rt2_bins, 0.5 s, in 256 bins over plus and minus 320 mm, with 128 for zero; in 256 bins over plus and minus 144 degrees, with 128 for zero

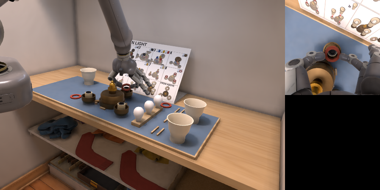R 625 187 74, 28 25 -93, 69 -72 1, 40, tips 0 -33 158, 30 112 166, 0 30 160, -30 113 166. Base. Camera 77 -646 440, 57 73 -38, 80 -60 6

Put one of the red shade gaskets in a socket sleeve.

0 130 130 126 123 133 128 194 128 128 128 128 128 128 128 128 128 128 128 128 128 128 128
